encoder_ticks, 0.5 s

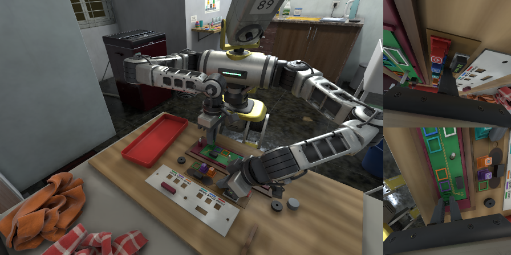R joints 100 15 -92 109 99 -88 14, 336 8 67, 1 0 -100, 98 -18 1, 13. L joints 83 42 -86 87 118 -69 -63, 480 97 35, -10 -60 -79, 98 -18 2, 0. Torso joints 279. Base. Camera 828 184 508, -71 -37 -60, -44 90 -3
3185,2218,1006,3292,3176,1047,2212,13,2996,2530,1066,3033,3387,1264,1329,0,279,0,0,2048

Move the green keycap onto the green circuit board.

3181,2216,1004,3282,3174,1048,2204,7,2986,2524,1052,3024,3371,1269,1328,0,277,0,0,2048
